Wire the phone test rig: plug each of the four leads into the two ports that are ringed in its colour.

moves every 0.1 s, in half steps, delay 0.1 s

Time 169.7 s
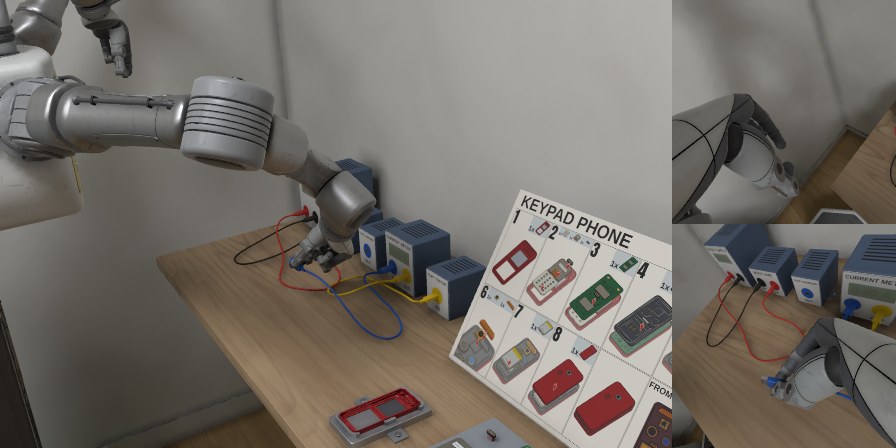C522 R472644555424560524558547567000t517540635i518558636m507548568r489546560e463552462 L385561620508600497513496401010t517468622i518431623m507453580r489457571e365481671

R515498527489532519500t502525490i505474488
R513498526490532517500t502525490i505473487e516494525
R511498525492532518500t502523491i505475489e514490524
R512500523492532518500t502523491
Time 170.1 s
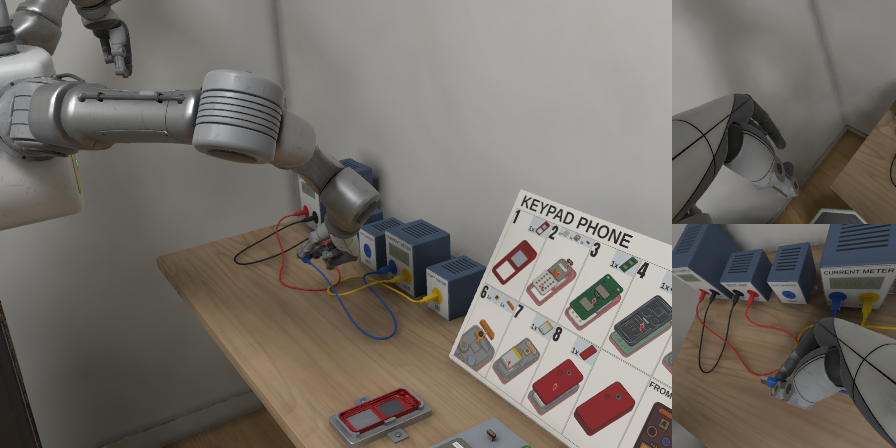C522 R476644561423552537563560549000t517540635i518558636m507548568r489546560e466551466 L385561620508600497513496401010t517468622i518431623m507453580r489457571e365481671

R511502525492532518500t502523491
R511504525492532518500t502523491
R511504522494534519500t502523491
R511504522495534518500t502523491
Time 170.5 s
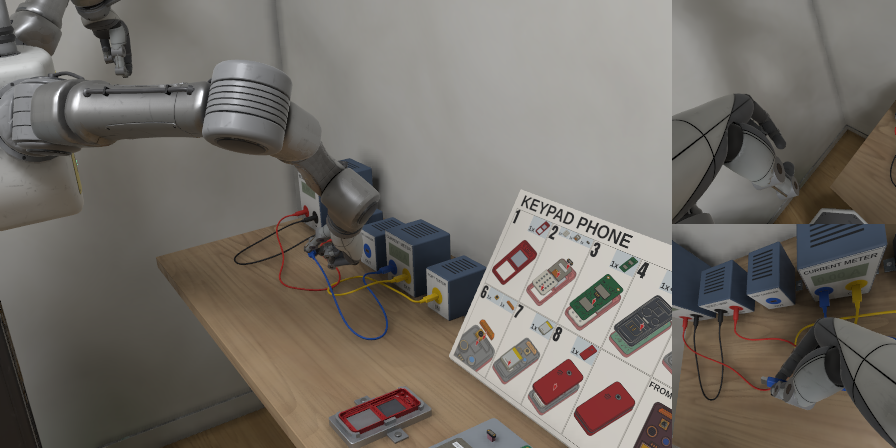C522 R479645567426543552563571531000t517540635i518558636m507548568r489546560e468550470 L385561620508600497513496401010t517468622i518431623m507453580r489457571e365481671

R511506522495532518500t502523491
R511508522495532518500t502523491
R510508519497534519500t502523491
R509508521497534519500t502523491
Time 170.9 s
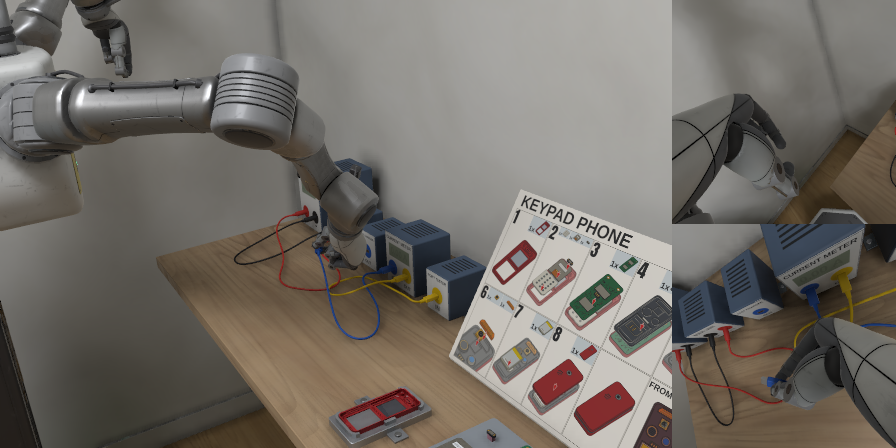C522 R482646572436536568558580513000t517540635i518558636m507548568r489546560e470549475 L385561620508600497513496401010t517468622i518431623m507453580r489457571e365481671

R510508519497534519500t502523491
R510508519497534519500t502523491
R508510518497534517500t502523491
R507512520499532518500t502523491
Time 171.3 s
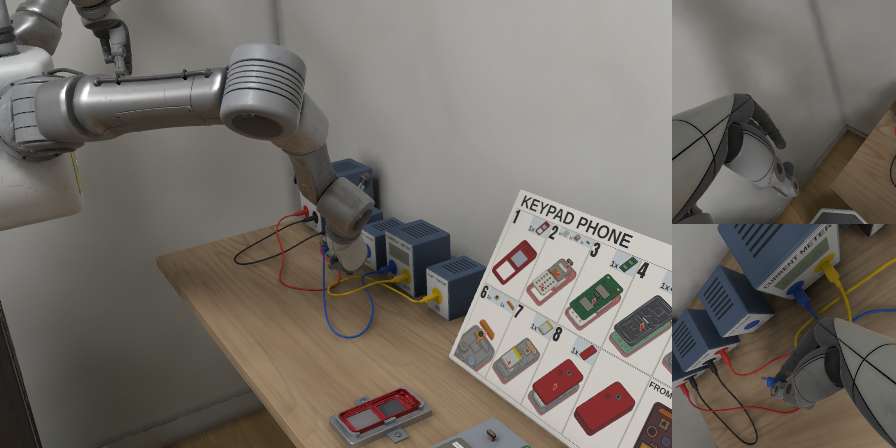C522 R485648576450529581548588498000t517540635i518558636m507548568r489546560e473546481 L385561620508600497513496401010t517468622i518431623m507453580r489457571e365481671

R507512520499532518500t502523491i505475488
R508512518498534520500t501523491
R509512516498534520500t501523491
R508514518498534520500t502523491
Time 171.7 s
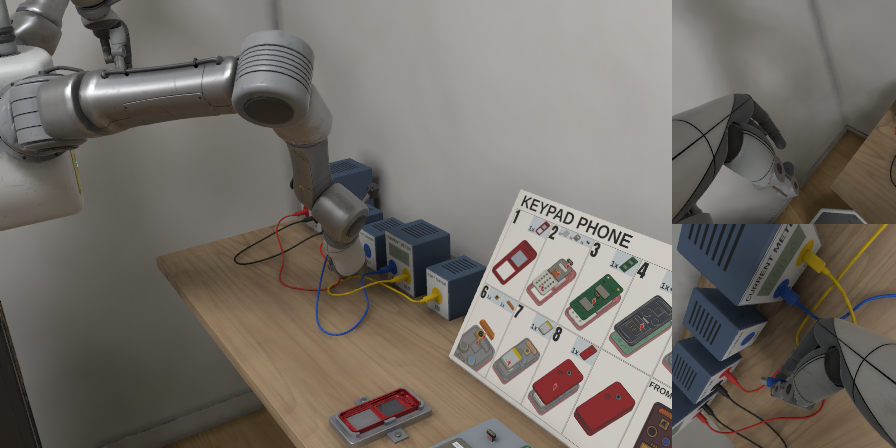C522 R488651580467524591533594488000t517540635i518557636m507548568r489546560e475544489 L385561620508600497513496401010t517468622i518431623m507453580r489457571e365481671

R508514518499534518500t502523491
R509514516499534518500t502523491
R509516516499532518500t501524491
R509514516499532518500t503525490i505477489
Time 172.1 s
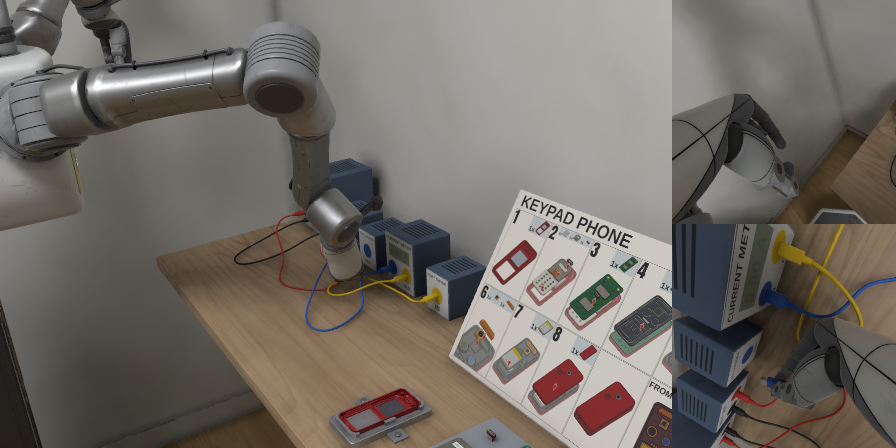C522 R491654584487521597516597481000t517539635i518557636m507548568r489546560e478544498 L385561620508600497513496401010t517468622i518431623m507453580r489457571e365481671

R508512514500528516500t503524490
R508510511499524513500t503524490
R507510508500516509500t503524491
R507510508500510504500t503524491
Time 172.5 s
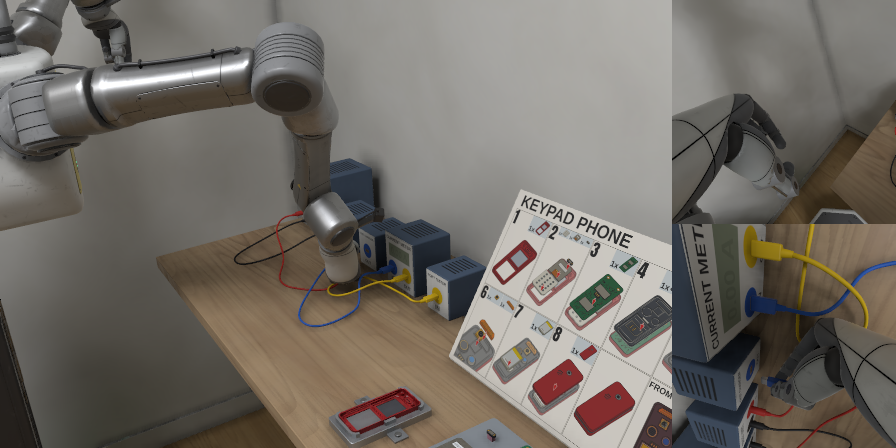C522 R494657587504520598501598480000t517540634i518558636m507548568r489546560e479545503 L385561620508600497513496401010t517468622i518431623m507453580r489457571e365481671

R504506505t503524491
Rt503524491
Rt503524491
R497498501t503524490
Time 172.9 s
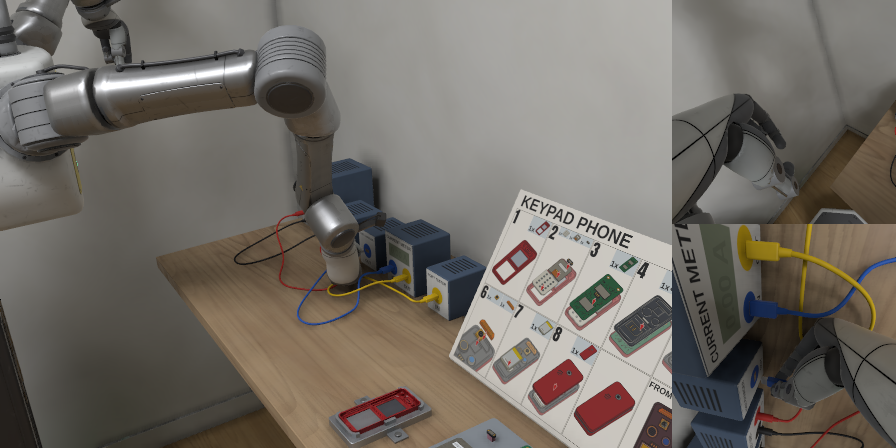C522 R496658588506520598500598480000t517540635i518558636m507548568r489546560e479546504 L385561620508600497513496401010t517468622i518431623m507453580r489457571e365481671

Rt503524490
R501498503498500499500t503524490
R503496504497500496500t503524491
R504494505497500494500t503524491
R502496505497500494500t503524491
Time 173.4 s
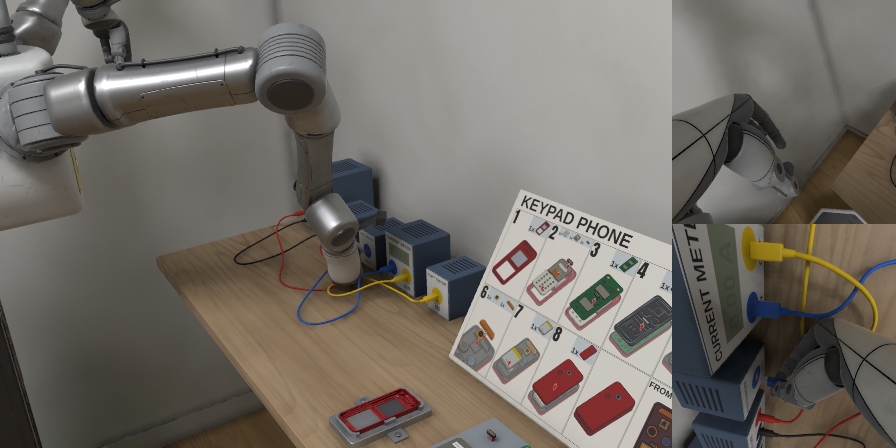C522 R497658588506521597502598479000t517540635i518558636m507548568r489546560e479544507 L385561620508600497513496401010t517468622i518431623m507453580r489457571e365481671

R500498504t503524490
R501496503498500499500t503524490
R501496503t503524490
R499498502t503524491
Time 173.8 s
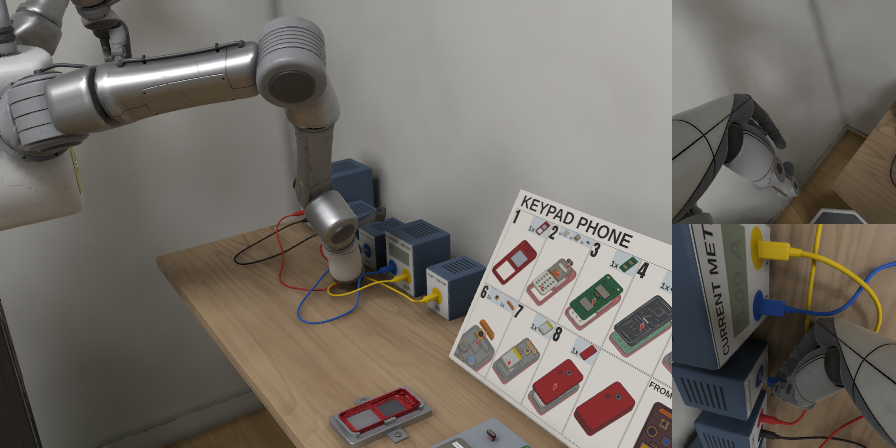C522 R497658589506523597503597477000t517540634i518558636m507548568r489546560e479543509 L385561620508600497513496401010t517468622i518431623m507453580r489457571e365481671

Rt503524491
Rt503524491
Rt503525490i505475489
Rt503526489i505474488
Rt503526489
R498496499t503526489
Rt503526489
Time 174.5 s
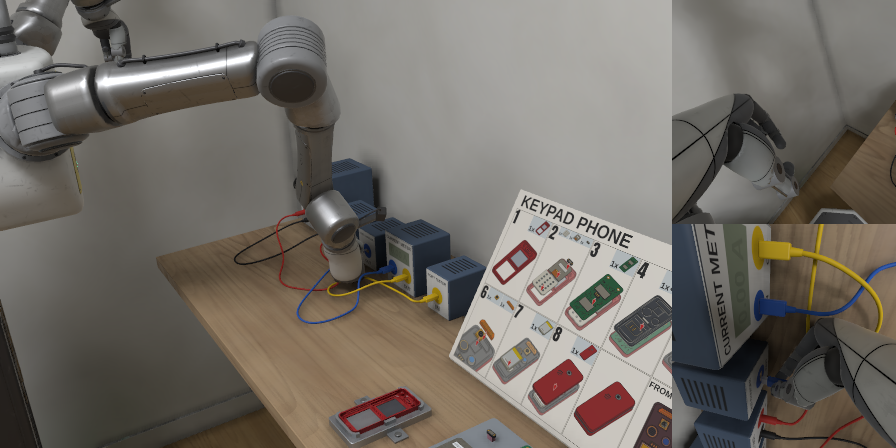C522 R497658589506523597503597477000t517540634i518558636m507548568r489546560e479543509 L385561620508600497513496401010t517468622i518431623m507453580r489457571e365481671

Rt503526489
Rt503526489i505473487
Rt503526489
Rt503526489
Rt503525490i505474488
R499498502t503525490
R503498504t503524490
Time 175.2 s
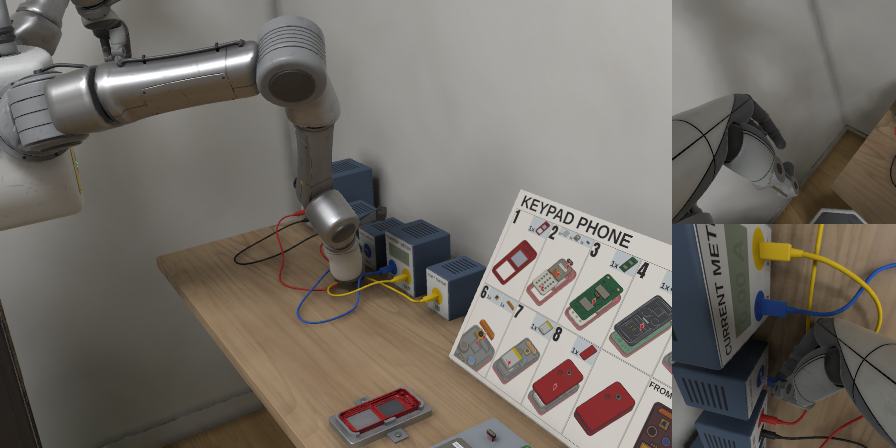C522 R497658589507523597503597477000t517540634i518558636m507548568r489546560e479543509 L385561620508600497513496401010t517468622i518431623m507453580r489457571e365481671

R503498504t503524490i505475488
R501498503t503524491i505475489
Rt504529488i506471486
Rt504533484i507467482
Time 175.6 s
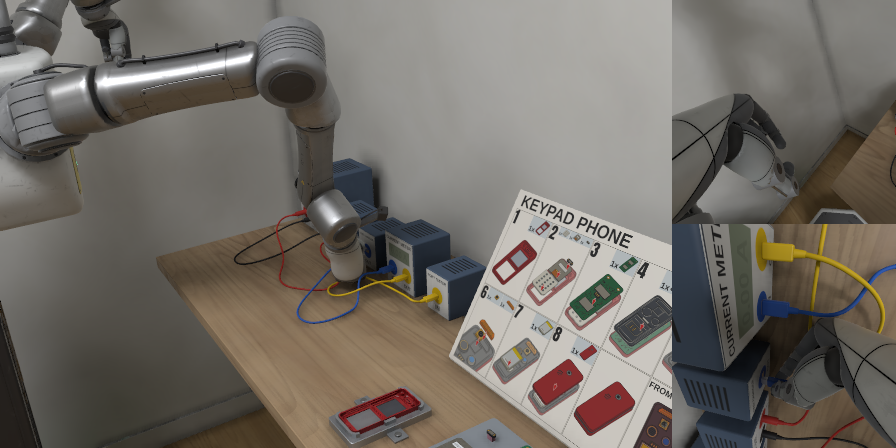C522 R498658589506523597503597477000t517540635i518558636m507548568r489546560e479543509 L385561620508600497512496401010t517468622i518431623m507453580r489457571e365481671

Rt505537481i508463478
Rt506541478i509459475
Rt506544474i510456470
Rt507546472i511454468
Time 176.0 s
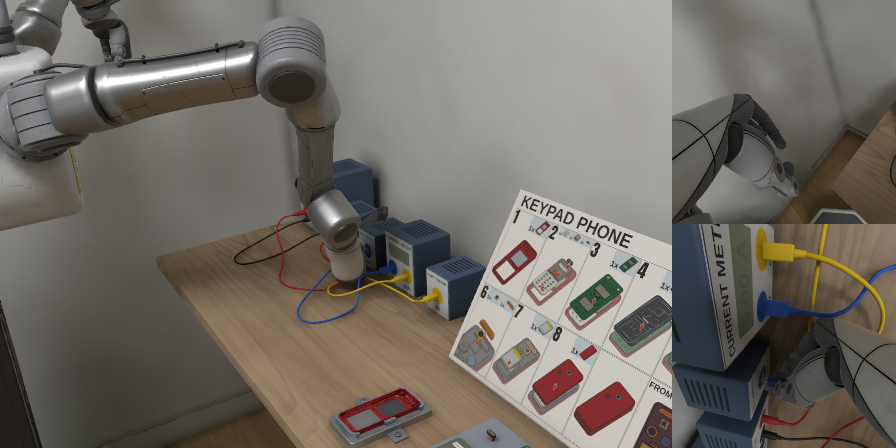C522 R498658589506523597503597477000t517541634i518558636m507548568r489546560e479543509 L385561620508600497513496401010t517468622i518431623m507453580r489457571e365481671

R501498503502500501500t507545473
R499502502509500505500t506544473
R497504501516502509500t506542474
R496506495519502511500t505537478i510453471
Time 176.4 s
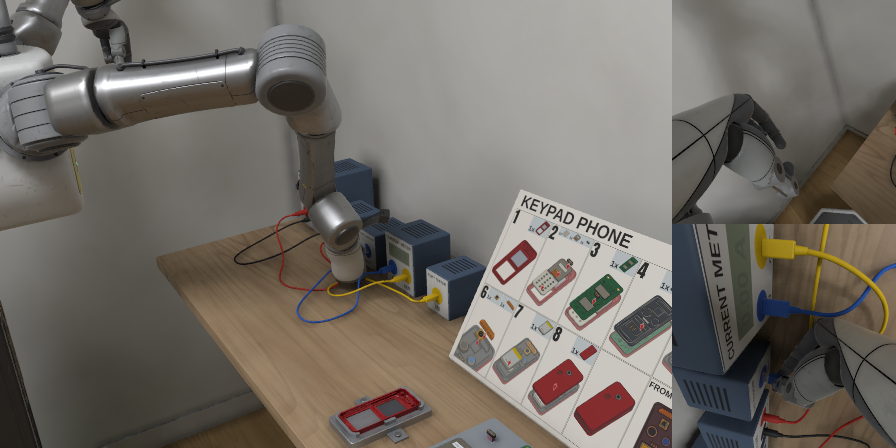C522 R498659590506518598500598482000t518546633i517562637m507548568r489546560e479549502 L385561620508600496513496401010t517468622i518431623m507453580r489457571e365481671

R497508494517502510500t506540475i512450467
R497506494510500506500t505540475
R497502496t505540475
Rt505537478i511451470
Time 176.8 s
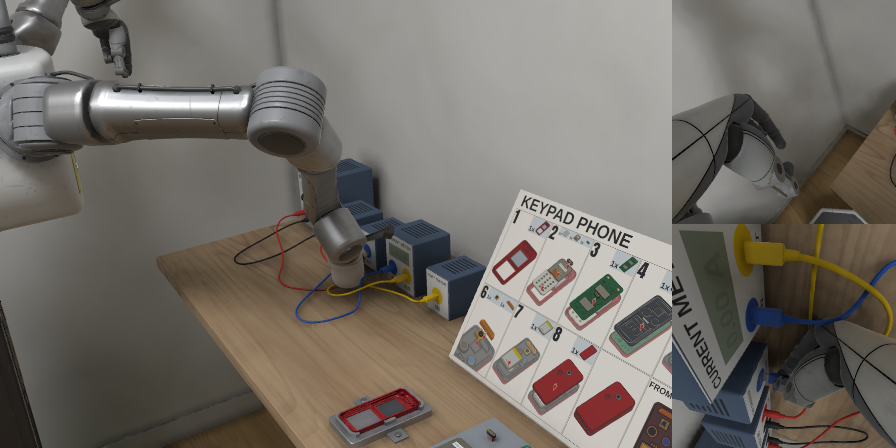C522 R498660588506510599495599490000t518548632i517564637m507548568r489546560e477558492 L385561620508600497513496401010t517468622i518431623m507453580r489457571e365481671

Rt503529484i509456477m500501498r500501499
Rt502522490i507463483r500501498
R496496503498500499500t501516494i506469488r500501499
R494492506490498494500t501517493
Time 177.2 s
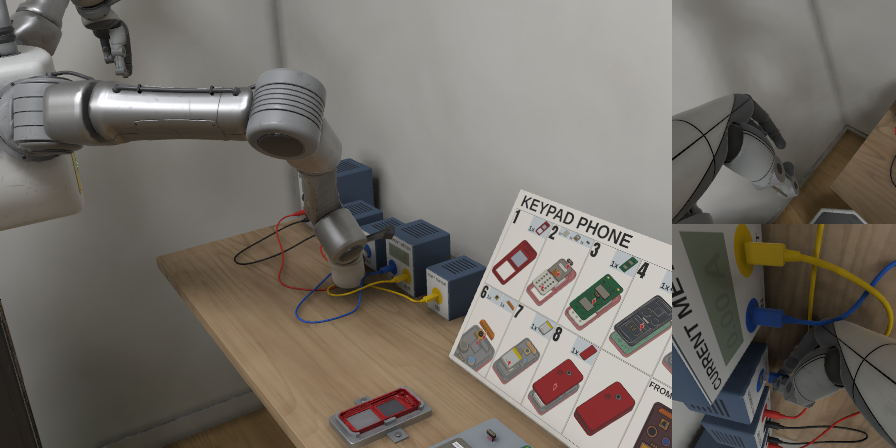C522 R498660589506510599495599490000t518545633i517562637m507549566r489547559e477558492 L385561620508600497513496401010t517468622i518431623m507453580r489457571e365481671

R494488506480498491500t502519492m500500501r500500501
R495484509475498488500t503525489i507467485
R497486505478500490500t504529486i508462481r500499501
R499490502488500493500t504534482i509458477
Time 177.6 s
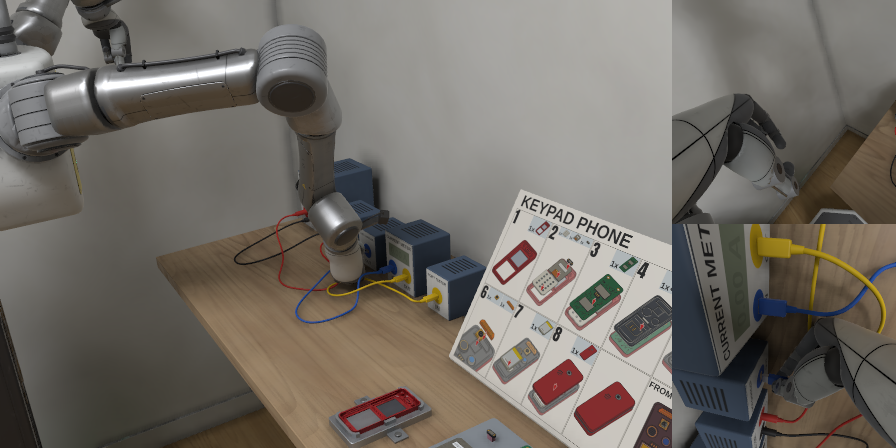C522 R497658590506524597502597476000t518544634i517561637m507549567r489547560e479542511 L385561620508600497513496401010t517468622i518431623m507453580r489457571e365481671

R498496499495500497500t505538479i510454473
Rt504533483i509459478
Rt503525489i507466484m500500499r500501499
Rt502520492i506471488
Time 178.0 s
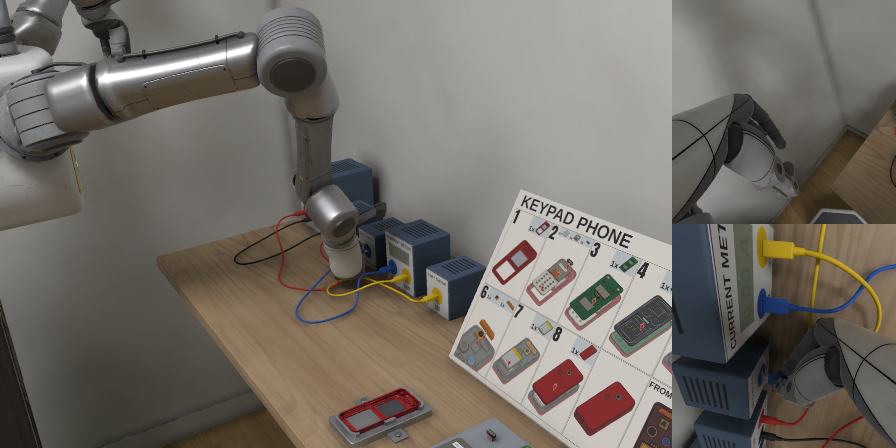C522 R497658589506526596503596474000t518544634i517561637m507549567r489547560e479540514 L385561620508600497512496401010t517468622i518431623m507453580r489457571e365481671

R499498502502500501500t502520491i505471488
R502500501505500503500t502521491m500500501r500500501
R503502499507500504500t502521491
R503500499507500504500t503524490i505469487r500499501
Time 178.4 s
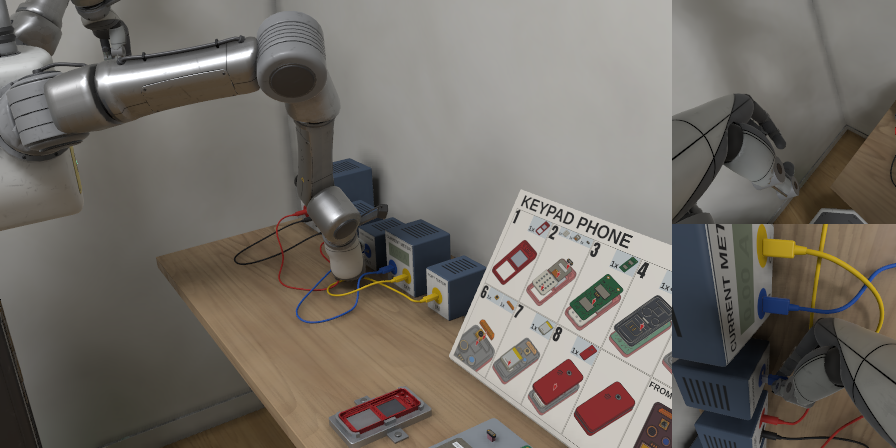C522 R498658589506523597501597476000t517544634i518561637m507549567r489547560e479543509 L385561620508600497513496401010t517468622i518431623m507453580r489457571e365481671

R504500500t503528487i506465483
R506498501503500499500t504533483i507461479
Rt505537480i509457475
Rt505541476i510453471m500499500
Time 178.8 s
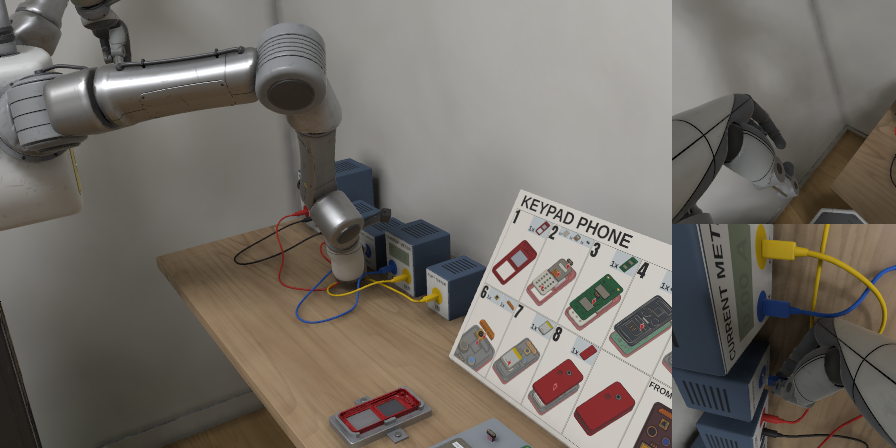C522 R498658589505521598501598479000t517543634i517560637m507549567r489547560e479546506 L385561620508600497513496401010t517468622i518431623m507453580r489457571e365481671

Rt506545473i511450467
Rt506544473
Rt506543473
Rt506542474i512448466
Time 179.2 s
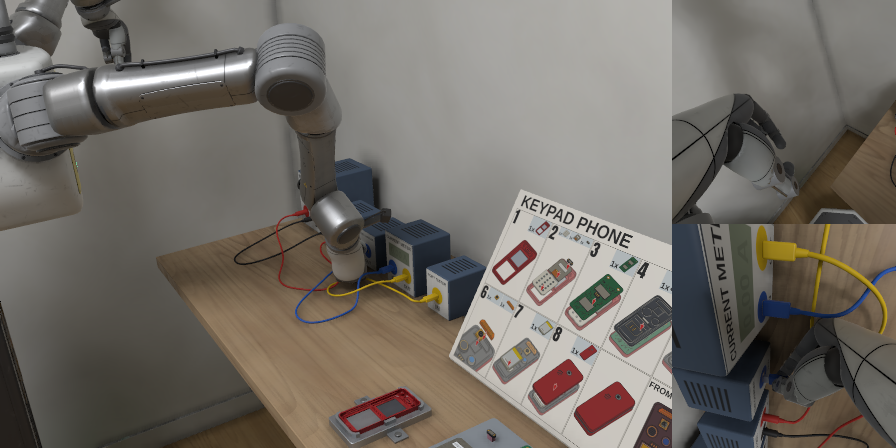C522 R498658589505521598501598479000t518546633i517563637m507548567r489546560e479546506 L385561620508600497512496401010t517468622i518431623m507453580r489457571e365481671

R501498503502502501500t506541474
R499500502504506505500t506541474
R497500501507508508500t506541474
R496500500508510511500t506541474
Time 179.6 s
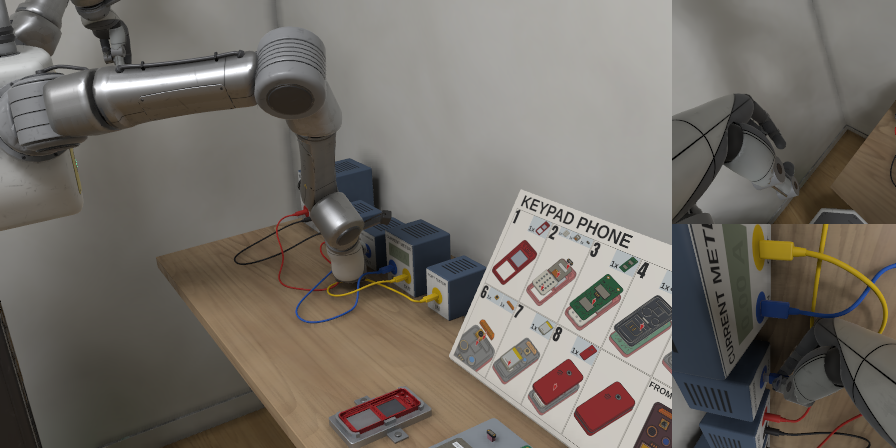C522 R498658589508519598497598481000t518547633i517563637m507548567r489546560e479548504 L385561620508600497513496401010t517468622i518431623m507453580r489457571e365481671

R494500499508508511500t506541474
Rt506541474
Rt506541474
Rt506541474
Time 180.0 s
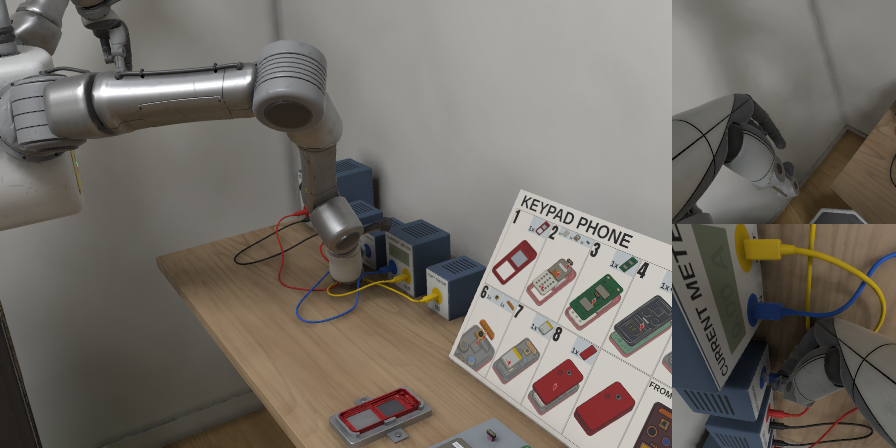C522 R498658589510516598492599485000t518547633i517563637m507548567r489546560e479550500 L385561620508600497513496401010t517468622i518431623m507453580r489457571e365481671

Rt506541474
R497500501498500499500t506541474e502494513
R501498503495500497500t506541474e504478534
R504496505490500497500t506541474e505470553
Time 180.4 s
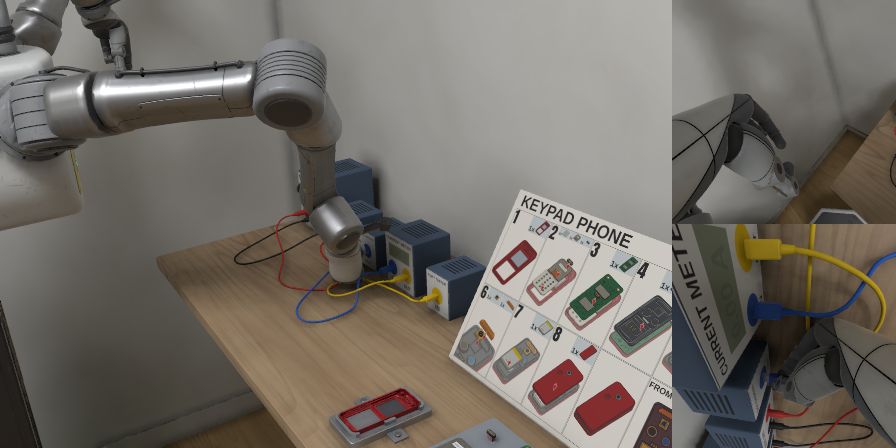C522 R498658589510517598493598484000t518547633i517563637m507548567r489546560e479548503 L385561620508600497513496401010t517468622i518431623m507453580r489457571e365481671

R508496507490502497500t506541474
R510496508493502496500t506541474
R510496510t506540474
R512498511t506540474
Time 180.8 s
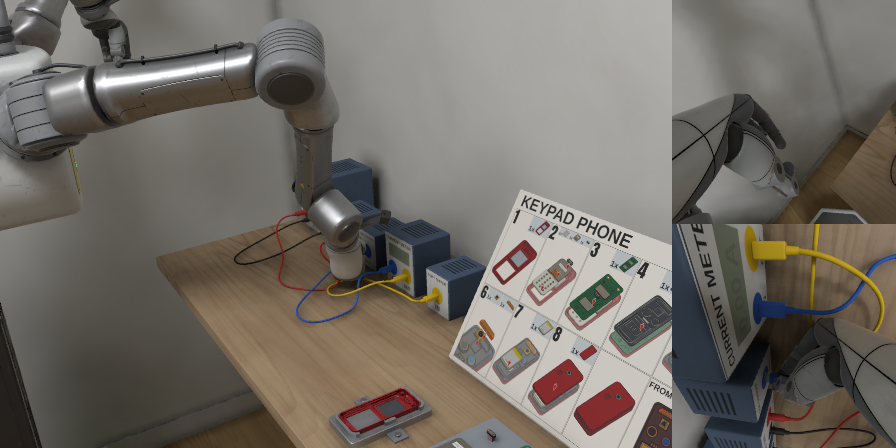C522 R499658590511521597495598479000t518547633i517564637m507548567r489546560e479544510 L385561620508600497512496401010t517468622i518431623m507453580r489457571e365481671

R511498509t505540475i512446466
Rt505540475
Rt505540475
Rt505540475
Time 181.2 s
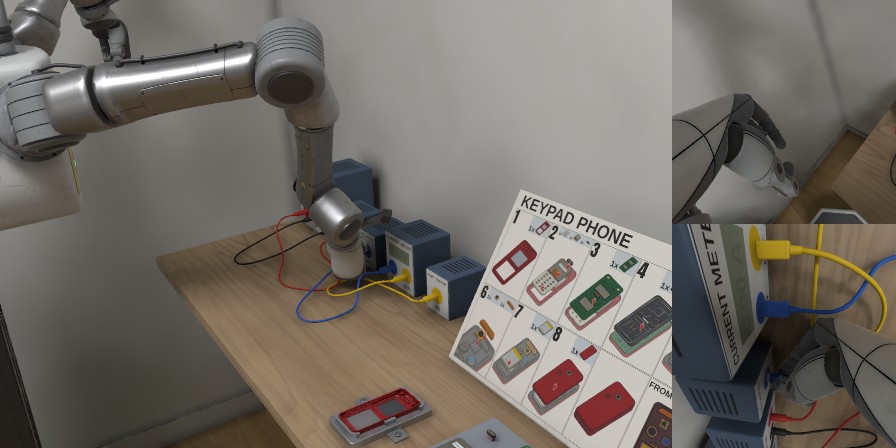C522 R499658590511522597495598479000t518547633i517564637m507548567r489546560e479544510 L385561620508600497512496401010t517468622i518431623m507453580r489457571e365481671

Rt505540475
R509498509t505540475
R510498510t505540475
R512498511t505540475
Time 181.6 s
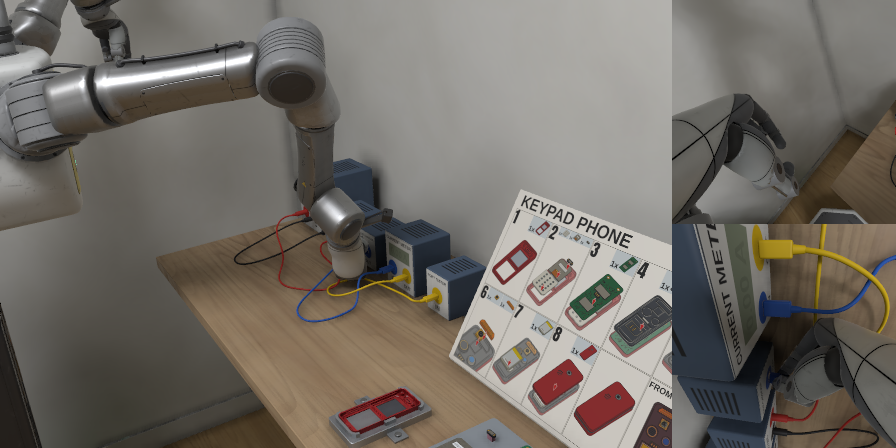C522 R500658591511522597495598479000t518547633i517564637m507548567r489546560e479544510 L385561620508600497513496401010t517468622i518431623m507453580r489457571e365481671

R513496509t505540475
R516496513t505540475
Rt505540475
Rt505540475
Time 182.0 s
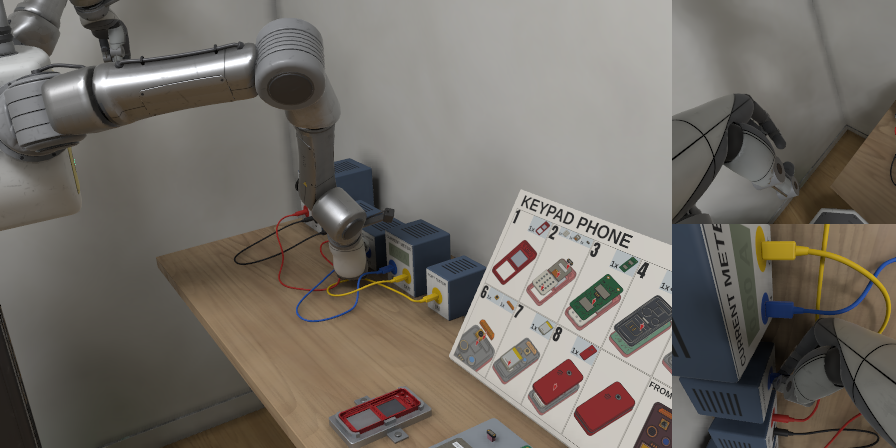C522 R500658591511522597494598479000t518548632i517564637m507548567r489546560e479544510 L385561620508600497512496401010t517468622i518431623m507453580r489457571e365481671

R516498513t505539475
Rt505539475
Rt505539475
R510498510t505539475
R502498505500500500500t505539475
R494500499t503527486i507461482
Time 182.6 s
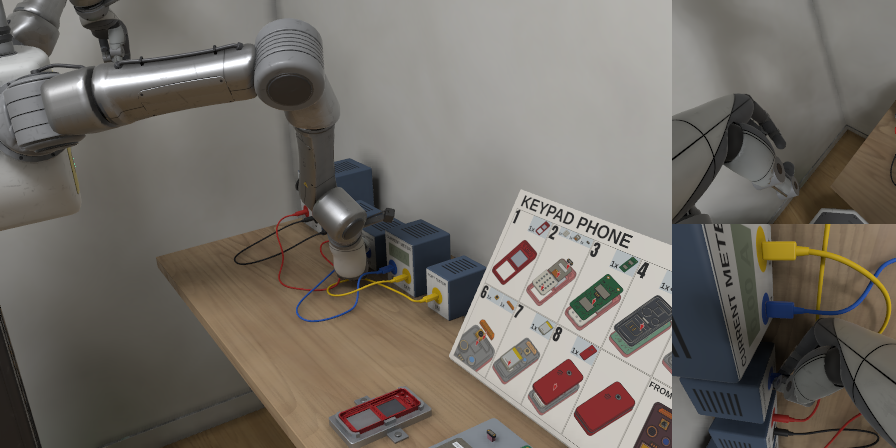C522 R500658591511522597494598479000t518548632i517564637m507548567r489546560e479544510 L385561620508600497512496401010t517468622i518431623m507453580r489457571e365481671

R494504499t501507498i502490498
R494506499t500500499i500501500
R496502500t500501499i499502500
R496502500i499502500
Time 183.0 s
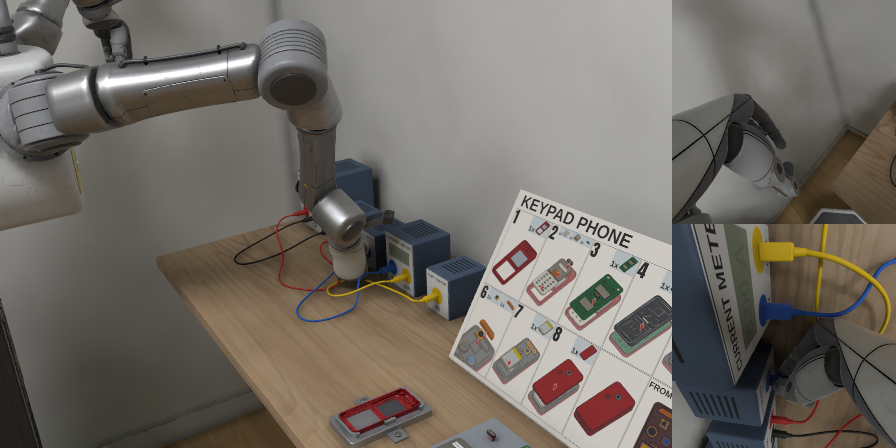C522 R500659590511522597494598479000t517543634i517564638m507548567r489546560e479545509 L386561620508600497513496401010t517468622i518431623m507453580r489457571e365481671

R495500497t501503499i499503500
R495496488t500501498i499507499
R494492474t500496499i499510498m500499505r500498504
R493484464t498490500i499509497m500499506r500499506
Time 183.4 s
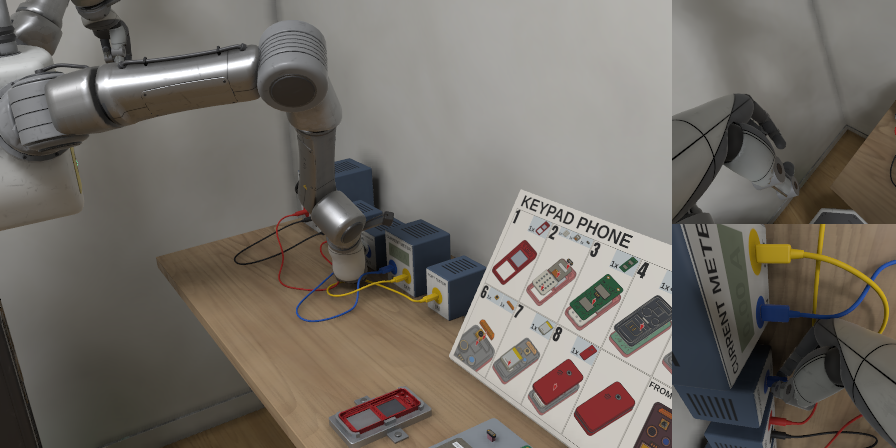C522 R500659588511522597494597478000t517542633i516566637m507548568r489546560e479544507 L385561620508600497513496401010t517468622i518431623m507453580r489457571e365481671

R487468461i500503499m500497506r500499506
R482452458500496500500t499495501i500499500m499500506r500499506
R469438449499484497500i500497500m499500505r500499505
R458432440500472496500t499495501i500502500m500501504r500499503
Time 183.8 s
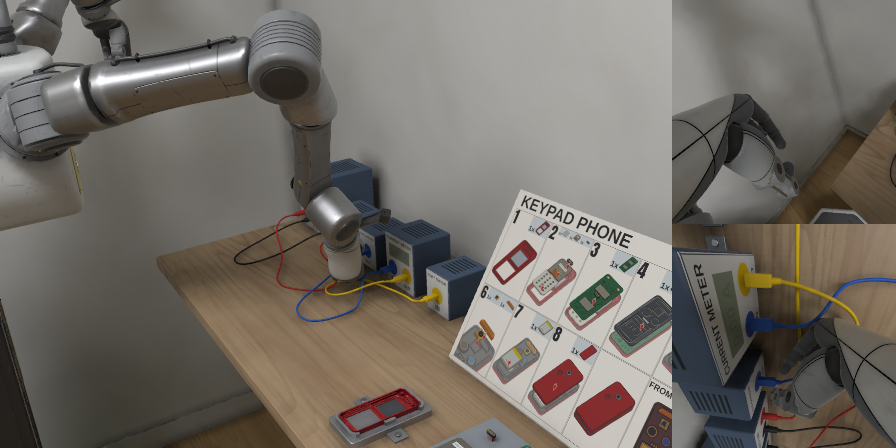C522 R497652580509522597494597478010t516532634i516571635m507546576r489544569e476536496 L385561620508600497512496401010t517468622i518431623m507453580r489457571e365481671

R451436436500464496500t499492500i500506500
R450444438502460497500t498489500i500509500m500501502r500500501e449506373
R451450443503458495500t498490500i500510500
R451452448503458495500
